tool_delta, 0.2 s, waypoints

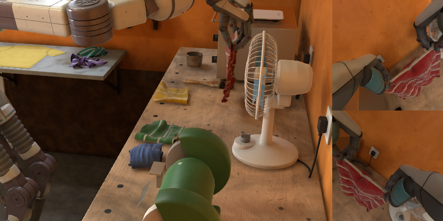R 237 477 1598, -1 100 0, 100 1 -5, 0, tips 22 51 151, 30 70 153, 6 69 153. L 279 477 1804, 0 100 -1, -94 1 33, 0, tips 22 -54 151, 30 -71 154, 6 -69 153. Base. Camera 1614, 0 42 91, 100 -1 0

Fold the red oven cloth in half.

R500500500t500505498i500495498m500499499 L499499500t500493498i500507498m500500500 B500501500
